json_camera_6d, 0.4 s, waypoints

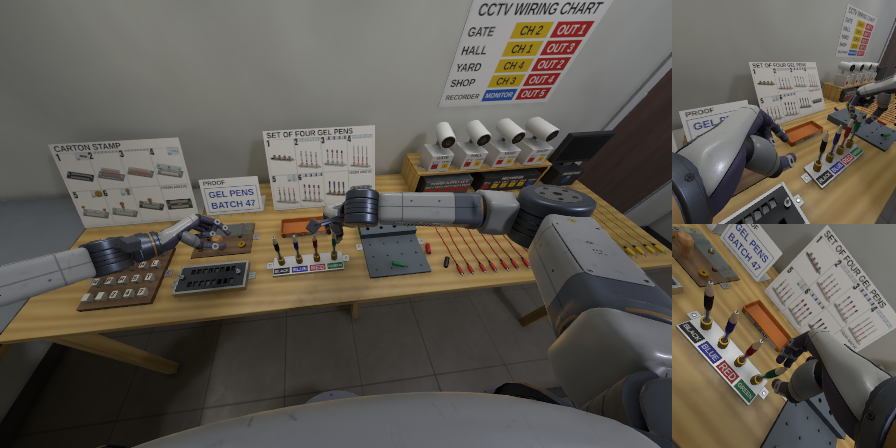R -5 32 662, 0 66 75, -42 -68 60, 24, tips 14 26 124, 23 65 125, 6 66 125, -10 40 66, -22 40 58. L -305 39 607, 72 36 59, -13 91 -40, 10, tips 15 -29 124, 15 -64 125, 7 -44 74, -10 -40 66, -21 -39 60. Base. Head -7 49. Camera 656, 0 -66 -75
{"right": {"position": [-0.005, 0.032, 0.662], "rotation": [-0.908, 0.312, -0.280, -0.420, -0.681, 0.600], "gripper": 0.024, "thumb": [0.014, 0.026, 0.124], "index": [0.023, 0.065, 0.125], "middle": [0.006, 0.066, 0.125], "ring": [-0.010, 0.040, 0.066], "little": [-0.022, 0.040, 0.058]}, "left": {"position": [-0.305, 0.039, 0.607], "rotation": [0.678, -0.210, -0.704, -0.132, 0.908, -0.398], "gripper": 0.010, "thumb": [0.015, -0.029, 0.124], "index": [0.015, -0.064, 0.125], "middle": [0.007, -0.044, 0.074], "ring": [-0.010, -0.040, 0.066], "little": [-0.021, -0.039, 0.060]}, "base": [0.000, 0.000, 0.000], "head": [-0.120, 0.849]}

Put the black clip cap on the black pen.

{"right": {"position": [-0.005, 0.018, 0.647], "rotation": [-0.907, 0.314, -0.281, -0.421, -0.680, 0.600], "gripper": 0.022, "thumb": [0.015, 0.029, 0.124], "index": [0.023, 0.065, 0.125], "middle": [0.006, 0.066, 0.125], "ring": [-0.010, 0.040, 0.066], "little": [-0.021, 0.040, 0.058]}, "left": {"position": [-0.305, 0.039, 0.607], "rotation": [0.678, -0.210, -0.704, -0.132, 0.908, -0.398], "gripper": 0.010, "thumb": [0.015, -0.029, 0.124], "index": [0.015, -0.064, 0.125], "middle": [0.006, -0.044, 0.073], "ring": [-0.010, -0.040, 0.066], "little": [-0.021, -0.039, 0.060]}, "base": [0.000, 0.000, 0.000], "head": [-0.119, 0.849]}
